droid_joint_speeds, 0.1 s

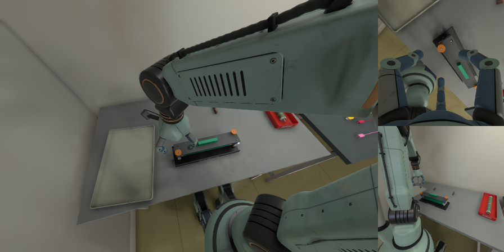R joints -37 -11 121 -7 61 105, 257 186 189, 0 1 -100, 43 -90 -1, 80, tips 0 -48 146, 41 24 146, -42 24 147. Torso joints 153. Base. Head -14 56. Camera 51 193 591, 54 -14 -83, -24 -97 0

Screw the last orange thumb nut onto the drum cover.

done
